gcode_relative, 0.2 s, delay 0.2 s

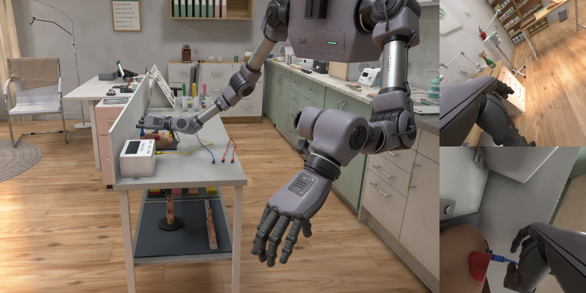R 419 -709 107, 5 -97 -22, 96 -1 26, 8, tips 16 30 108, 22 63 109, 5 44 74, -11 40 66, -27 37 59. L 593 425 184, 0 0 -100, -100 0 0, 96, tips 15 12 123, 26 -105 124, 5 -106 125, -16 -106 122, -40 -102 103. Base. Camera 997 823 559, -52 -79 -33, -84 55 1

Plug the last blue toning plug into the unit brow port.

T1 G91 G1 X-23.7 Y43.4 Z0.2 A10.4 B-2.9 C-4.2 S8.3
